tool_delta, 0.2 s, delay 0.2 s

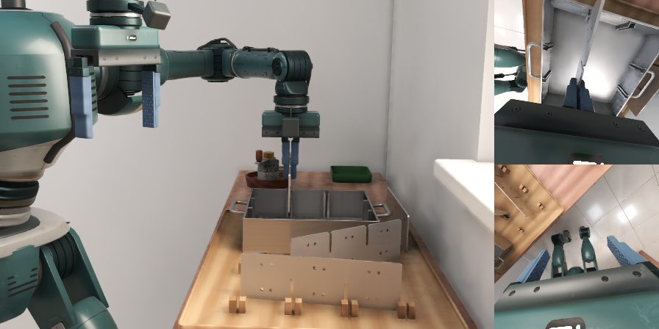R -162 106 834, 0 100 0, -53 0 -85, 110. L 86 261 1283, 0 100 0, 100 0 -7, 3. Base. Camera 397, 0 19 98, 100 0 0

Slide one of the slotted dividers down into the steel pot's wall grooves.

R500500500 L500499523500500500497 B500500500
